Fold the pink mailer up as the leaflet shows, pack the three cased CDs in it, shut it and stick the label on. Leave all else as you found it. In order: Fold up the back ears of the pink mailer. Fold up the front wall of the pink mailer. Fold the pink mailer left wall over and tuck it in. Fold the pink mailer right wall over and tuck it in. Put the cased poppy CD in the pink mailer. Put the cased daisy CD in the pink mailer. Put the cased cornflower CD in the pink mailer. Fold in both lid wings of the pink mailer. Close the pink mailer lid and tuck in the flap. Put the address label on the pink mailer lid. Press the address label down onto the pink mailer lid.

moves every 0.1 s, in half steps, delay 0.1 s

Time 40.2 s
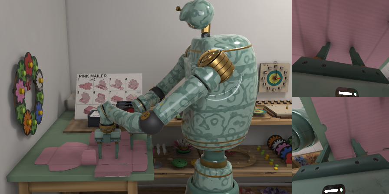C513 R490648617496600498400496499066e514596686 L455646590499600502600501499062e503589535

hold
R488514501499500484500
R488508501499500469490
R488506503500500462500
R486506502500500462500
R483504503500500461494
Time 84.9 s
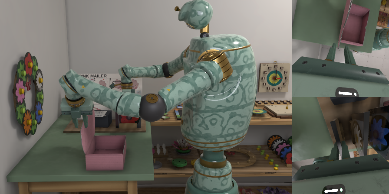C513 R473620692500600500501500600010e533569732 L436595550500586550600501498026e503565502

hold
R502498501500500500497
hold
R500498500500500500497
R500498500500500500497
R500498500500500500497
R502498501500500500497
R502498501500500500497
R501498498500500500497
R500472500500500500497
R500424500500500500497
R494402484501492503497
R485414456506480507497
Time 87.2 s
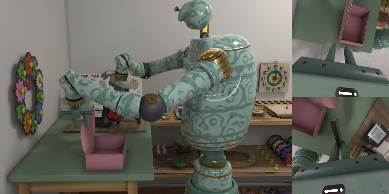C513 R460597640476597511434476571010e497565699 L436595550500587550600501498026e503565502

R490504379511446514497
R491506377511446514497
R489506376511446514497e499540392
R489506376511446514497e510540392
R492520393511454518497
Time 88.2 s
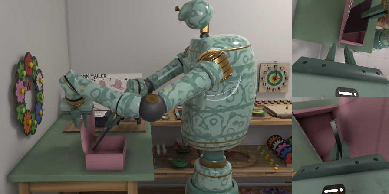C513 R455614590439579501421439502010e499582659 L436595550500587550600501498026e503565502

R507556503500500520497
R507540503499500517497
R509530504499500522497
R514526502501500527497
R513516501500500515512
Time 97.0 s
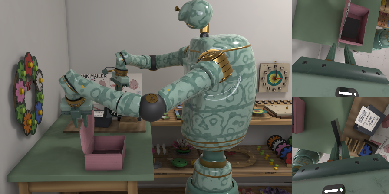C513 R461596665482598510447482583010e511556721 L436595550500587550600501498026e503565502

R490504379509456513500
R490504379509456513500e448524412
R492504379510454511500e454526404
R492504379510456511500e462524401
R490502379510456511500e471522401
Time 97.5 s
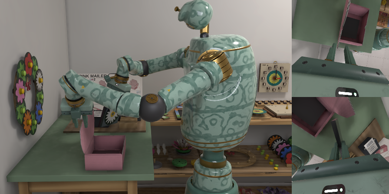C513 R458598636470595510423469556010e496561698 L436595550500587550600501498026e503565502

R490502379510456511500e479524398
R491504377508456510500
R491504377508456512497
R494514389509460515497
R496534412508468521497
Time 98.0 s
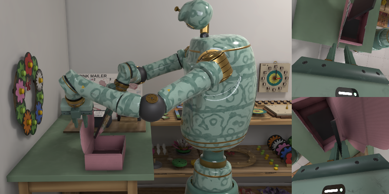C513 R455599601456590504411456514010e490566670 L436595550500587550600501498026e503565502

R500562443506480529497
R504588478500492538497
R508594497499498537497
R507576503498498528497
R509556504500500524497
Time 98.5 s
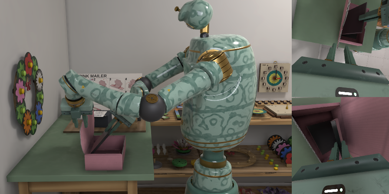C513 R455616590435576501424435502010e496578661 L436595550500587550600501498026e503565502

R512546503499500526500
R514538502499500530500
R517530501499502535497
R515520500500500520512
R506510501500500491500
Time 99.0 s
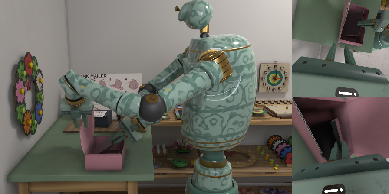C513 R458629590416554501446416501010e501587661 L436595550500586550600501498026e503565502

R497502501502500468516e486482507
R497502501500500458500
R497502501499500453516
R493502501499500453500
R491506500501500454516
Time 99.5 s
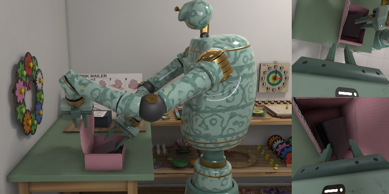C513 R458630591437577501423437502054e499584661 L436595550500586550600501498026e503565502

R489510499501500454500
R489514499499498453514
R488518501499500453500
R493520501499500455506
R497518501500500458500
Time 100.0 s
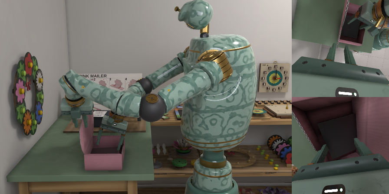C513 R455634590475597500403475502090e497579657 L436595550500587550600501498026e503565502

R502514501499500469500
hold
R502500501499500497500
hold
hold
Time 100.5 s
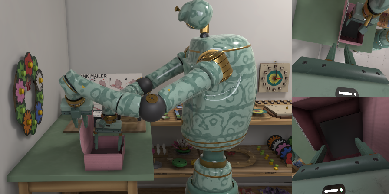C513 R455636591493600499400493502090e496577652 L436595550500586550600501498026e503565502

hold
hold
R498500499
hold
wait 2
R501450503
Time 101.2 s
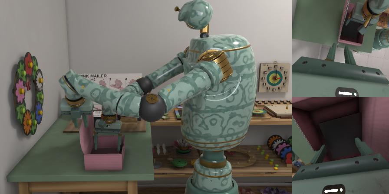C513 R454637590493600499400493502090e496577652 L436595550500586550600501498026e503565502

R502406510502502501460e474456523
R509406537501512498460
R517434567499524497471
R522456596499534497500
R525468613499540497500
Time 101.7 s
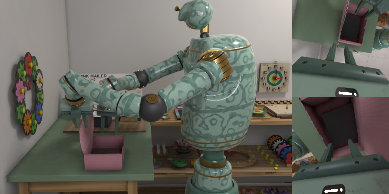C513 R457618600493600499401493514040e492570662 L436595550500586550600501498026e503565502

R527474618500542496500
R530476617500544496500
R529474619500544496500
R529474619500544496500
R529474619500544496500e545474604
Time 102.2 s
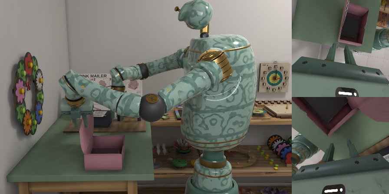C513 R464611630494600500414495550040e495564693 L436595550500586550600501498026e503565502

R530476617500542496500
R528476616499542497500
R525476617499544497500
R520482619500542496500
R515488621500540496500
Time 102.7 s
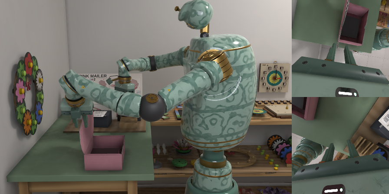C513 R471605661496600500439498579040e509557719 L436595550500586550600501498026e503565502

R509494623501538498500
R506498622501536498500
R504500621499536497500
R501500622499538497500
R501500622501536498500
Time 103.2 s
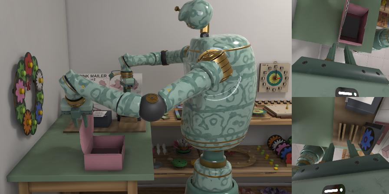C513 R473604693499600500469500595040e529550735 L436595550500586550600501498026e503565502

R501500622500536500500
R502500620500536500500
R502500611501534498500
R501500571501522498500
R502498525
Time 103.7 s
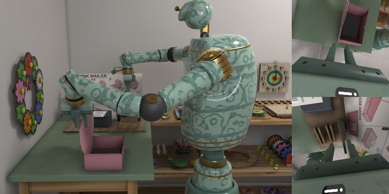C513 R473604724500600499501501600040e543546741 L436595550500586550600501498026e503565502

hold
hold
hold
hold
R499534497
R499564497
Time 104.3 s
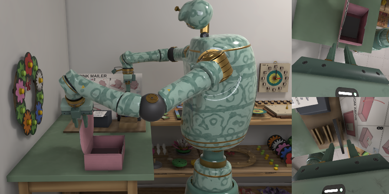C513 R474604725500600500502500600040e544546741 L436595550500587550600501498026e503565502

R500568500
R502552501
R503530499
hold
hold
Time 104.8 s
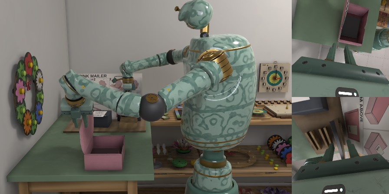C513 R473618725500600500502500600040e542550740 L436595550500587550600501498026e503565502

R500498500499500502467
hold
hold
hold
hold
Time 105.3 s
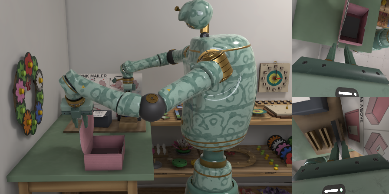C513 R473618725500600499502501600010e542550740 L436595550500586550600501498026e503565502

R502498501500500500497
R502496501500500500497
R500496500500502500497
R500498500500502500497
R500498500500500500497
R502500501500500500497
R502490501502500501497
R501450498503500499497
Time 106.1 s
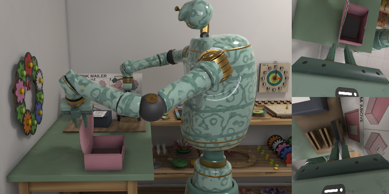C513 R473618725500600499502501600010e542549740 L436595550500586550600501498026e503565502

R497408492502498501497
R485410465505484504500
R474434431507470508500
R463458404509460509500
R460468391510456511497
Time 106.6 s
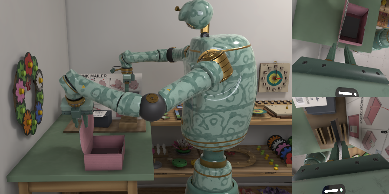C513 R471601718497600503491497600010e540547740 L436595550500587550600501498026e503565502

R466478387510456511497
R474486385510458511497
R482494382509460509497
R487500380509462509497
R490502379508464510497
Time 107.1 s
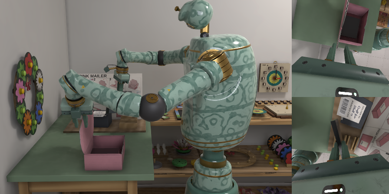C513 R462596688485598509455485588010e522551731 L436595550500587550600501498026e503565502

R492502379508462510497
R492502379507462510497
R492502379507462510497
R492504379509464509497
R492502378509462509497
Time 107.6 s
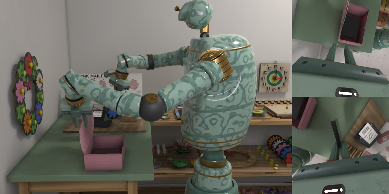C513 R459597659475596510432475569010e504555714 L436595550500587550600501498026e503565502

R492502378508462510497e450518407
R492502379508462510497e459522402
R491504377508462510497
R491502377508462510497
R492502378507462510497
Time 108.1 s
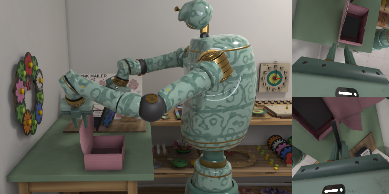C513 R455599623462592508414462535010e491558688 L436595550500587550600501498026e503565502

R492504379508464510497
R493514391507468514497
R497530411506472520497
R503564446505482533497
R506588478500494542497
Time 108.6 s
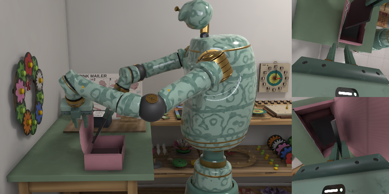C513 R453603593450587502413450505010e489563663 L436595550500586550600501498026e503565502

R508582497499498537497
R510564502498498528497
R514554504499500530500
R521548503500502539500
R522540501500502544497
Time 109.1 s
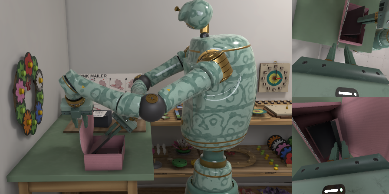C513 R455622590425567501433425501010e495577661 L436595550500586550600501498026e503565502

R518532499500500538512
R511518501500500509500
R502506501499500478516
R497500503499500460500
R497500501500498452516e479468512
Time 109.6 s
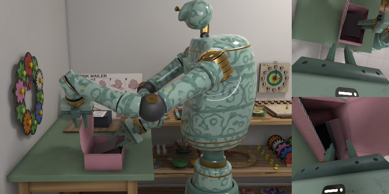C513 R458629590416553502447415502038e499583659 L436595550500586550600501498026e503565502

R496498500501498450500
R491500500501500450516
R488502501499500449500
R487506500498500451514
R484512501500500452500
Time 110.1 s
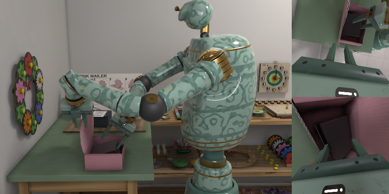C513 R457629590448585501415448502070e495576660 L436595550500586550600501498026e503565502

R487518500500500452506
R494520499499500453500
R497518501500500458500
R500510500499500473500
hold
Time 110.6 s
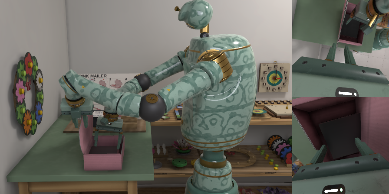C513 R454634590489599500401489502090e494573653 L436595550500587550600501498026e503565502

hold
hold
R500454504
R501410512500500500460
R501404540492500498460
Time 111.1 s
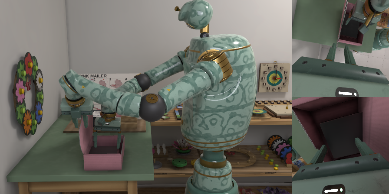C513 R454631590493600500400493502090e493571653 L436595550500586550600501498026e503565502

R501426569484500497460
R500440590479500497476
R501448599478500496500
R502450602476498495500
R502450602476498495500
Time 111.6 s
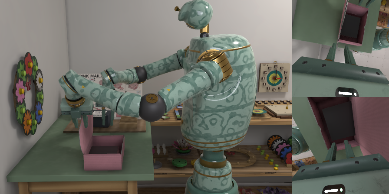C513 R454611608494599485400495503026e491566679 L436595550500586550600501498026e503565502

R499448603478500496500
R494450594478500496500
R469458567476498495500
R438466533476498495500
R408474504476500495500
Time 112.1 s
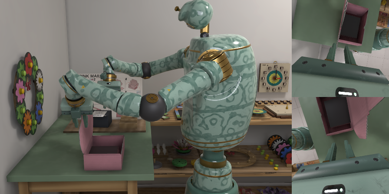C513 R453599631497594466400497503026e500565703 L436595550500586550600501498026e503565502

R400478487478500496500
R433488487486500498500
hold
hold
hold
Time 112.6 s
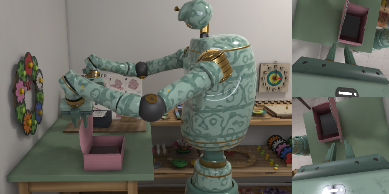C513 R434594631501586449400502501026e494563694 L435595550500586550600501498026e503565502

R499522488490500502500 L492514507501498498500
R496546476478498501500 L484530515499498497500
R496558474467498500500 L488540521499498497500
R499558478462500500500 L495540524
R503558479460502501500 L503538523
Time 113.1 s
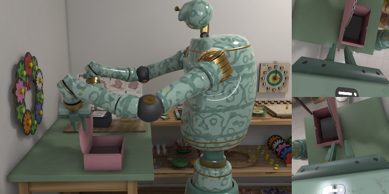C513 R433602627501578438400501500026e497570692 L433600553501587550600499499026e501567505

R503552479461502500474 L503536521500500500474
R501534487474502499500 L502522514
R502512496491500500500
R502500501499500502500
hold
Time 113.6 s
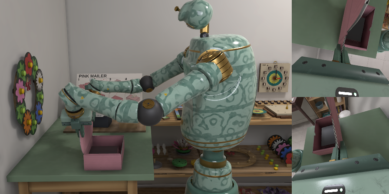C513 R433613624500560420400502501002e502581689 L433607557501587550600499499002e501571508

L500500500
hold
Re497496505
Re495488511
Re497486516 L502500501500498500500
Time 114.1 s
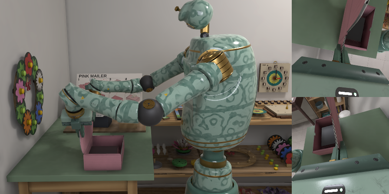C513 R433612624500560420400501501002e502581690 L433607557501586550600500499002e502571508

R504500500500518500500 L506500501500482500500
R512502499502542501500 L511500501500460500500
R519502498501554503500 L516500503499446502500
R521502497500556504500 L518500504501442503500e546524462
R520502494497556505500 L517502506500442504500
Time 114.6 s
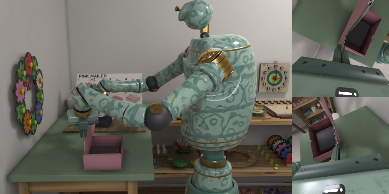C513 R435612624479560423403500526002e509583701 L435607557487586549597501524002e507574502

R521502492497556505500 L519502507502444505500
R520502489497554507500 L521502507502444505500
R519502487496554509500 L520504509503444508500
R518502484494556513500 L517506510504444511500
R516502483492556514500 L519506511506444511500
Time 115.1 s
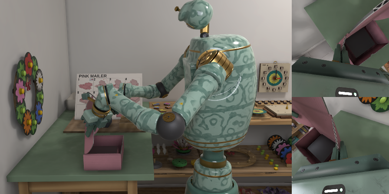C513 R440613622439556443429494570002e522593705 L440608559458583536571506570002e518579494

R515502483489554515500 L519508511509446513500e522540514
R514504484488554517500 L518508513510446516500
R513504486487554518500 L518510517511448518500
R511504485485554519500 L518512517513448519500
R511506485482554520500 L518512517517448521500
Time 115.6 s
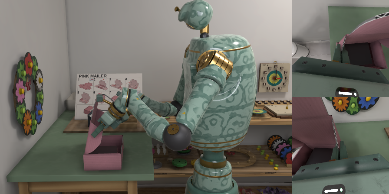C513 R444615618409539483480495598002e542614679 L445609561431572510521506598002e524589499

R513506486481552522500e549508397 L517514516520450524500
R513508491486534525500 L518518513515468529500
R514512493494512528500 L519520507507488532500
R513516495498500528500 L521522503501500531500
R512516497499498526500 L519522502501502527500
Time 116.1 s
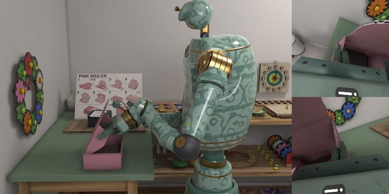C513 R447617616402516510511505599002e554617660 L449612564416554494491496599002e533602508

R508510497500498515500 L512516503501502516500
L505510503502502505500
L503506503
hold
L503506503501502498522
L502506501498504499500
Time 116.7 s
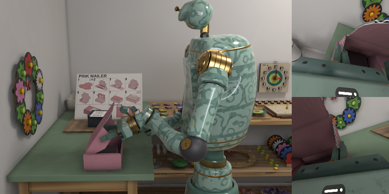C513 R449620616401503509510506599002e555617662 L451614563409541494491494599002e538602505

L504504500496506498500
R500496500499500502500 L534484498496504500500e512494483
L574464501496504498540e532500484
L567460489491514491540e524482463
R502498501 L527468470482528481516e495446434
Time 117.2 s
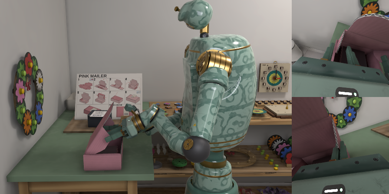C513 R449620616400505508509506599002e555617662 L459611564409542496494497600054e542602503

L497476459476538476500e474416418
L485478456473542472500e468398417
L484476462473544472500
L483470470474544470500
R500498500 L478468481474544470500
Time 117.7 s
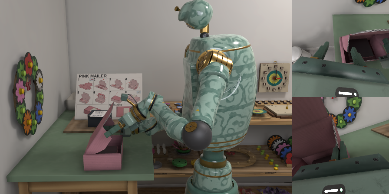C513 R449620616400505508509506599002e555617662 L461604555422561514528515595070e537581484

L476466491473544472500
L474464499473544472500
L473462505474544470500
L474460508474544470500
L476458509474544470500
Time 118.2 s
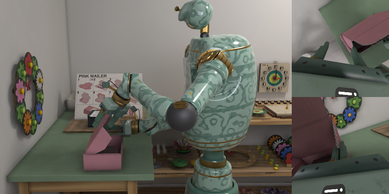C513 R449620616400505509509506599002e555617662 L454595552448583522567524570070e523566483

L476458509473544472500
L478462514475544473500
L482474538477540474500
L489488567480534477500
L495500592482530483500
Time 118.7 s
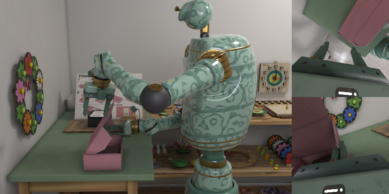C513 R449620616400505509509506599002e555617662 L448586557479597515593515532070e504555496

L499508607483528484500
L501510613483526484500
L502510611483526484500e454484624
L514514575489518491500
L531520532
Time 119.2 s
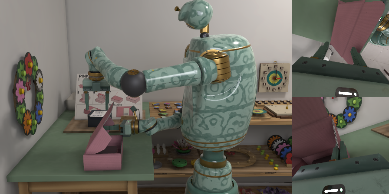C513 R449620616400505508509506599002e555617662 L447587584498600502600502505070e488549525

L536526503
L534534498502498501492
L529544500
L524548500500500500495
L519550498
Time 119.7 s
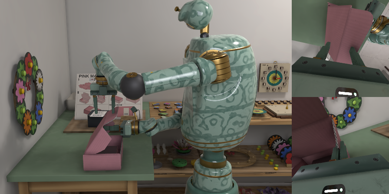C513 R449620616400504509509506599002e554617662 L454594589499600500600501502062e488553526

L512548497500500500496
L505546498
L496546498500500500496
L487542499
L481544498500500500493e509536515
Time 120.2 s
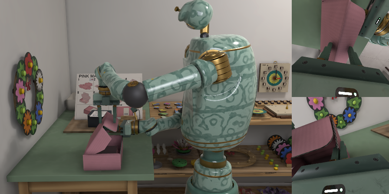C513 R449620616400504509509506599002e554617662 L456605589500600500600500502050e490560525

L478540496
L482534496
L481532493
hold
hold
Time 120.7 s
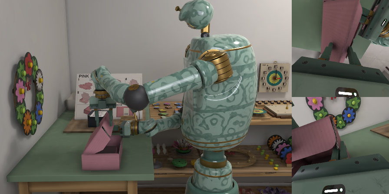C513 R448621616401503510510506599002e554617662 L452608589502600501600498501046e490563529

R506492496503492499500 L493516492497500505510
R507492499507488499500 L493508490497502505509
R506496501507486499500 L497506492
R505498503505488503500
L497506497
